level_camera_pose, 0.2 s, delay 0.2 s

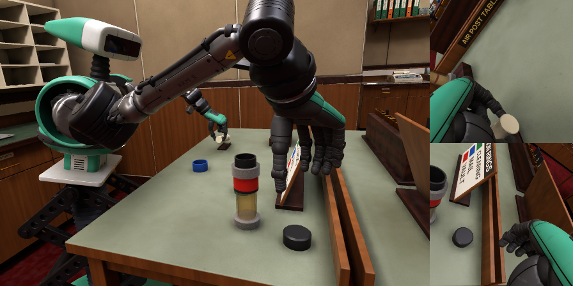R 113 157 363, -1 100 1, 69 0 72, 70, tips 15 5 124, 21 89 125, 4 89 125, -13 90 122, -27 92 108. L 5 305 1156, 6 98 20, -95 0 31, 14, tips 15 -25 124, 15 -65 125, 7 -44 68, -10 -40 60, -21 -40 54. Base. Camera 1171, -2 27 96, 100 6 0
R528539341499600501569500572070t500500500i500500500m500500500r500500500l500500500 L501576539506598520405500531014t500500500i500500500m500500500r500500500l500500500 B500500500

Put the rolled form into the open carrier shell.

R529539339499600501570500571070i499499500 L503562519500600499404500529000t501488497i502513497m500500496r500499497l500499497
